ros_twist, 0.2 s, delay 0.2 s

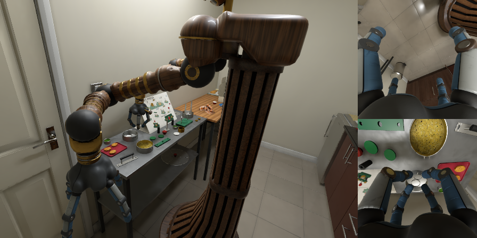R 567 -130 154, 8 -3 -100, 88 47 6, 40, tips 0 -30 178, 30 0 178, 0 30 179, -30 0 179. L 289 588 240, 0 0 -100, 0 -100 0, 195, tips 0 110 179, 110 0 179, 0 -110 179, -110 0 179. Base. Camera -58 900 731, 27 -88 -40, -94 -32 6

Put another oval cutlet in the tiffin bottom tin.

right_twist: {linear: {x: 0.101, y: 0.220, z: -0.022}, angular: {x: 0.02, y: 0.08, z: -0.01}}
right_gripper: {position: 0.040}
right_thumb: {thumb_x: 0.000, thumb_y: 0.000, thumb_z: 0.000}
right_index: {index_x: 0.000, index_y: 0.000, index_z: 0.000}
right_middle: {middle_x: 0.000, middle_y: 0.000, middle_z: 0.000}
right_ring: {ring_x: 0.000, ring_y: 0.000, ring_z: 0.000}
left_twist: {linear: {x: 0.000, y: 0.000, z: 0.000}, angular: {x: 0.00, y: 0.00, z: 0.00}}
left_gripper: {position: 0.195}
left_thumb: {thumb_x: 0.000, thumb_y: 0.000, thumb_z: 0.000}
left_index: {index_x: 0.000, index_y: 0.000, index_z: 0.000}
left_middle: {middle_x: 0.000, middle_y: 0.000, middle_z: 0.000}
left_ring: {ring_x: 0.000, ring_y: 0.000, ring_z: 0.000}
cmd_vel: {linear: {x: 0.000, y: 0.000}, angular: {z: 0.00}}
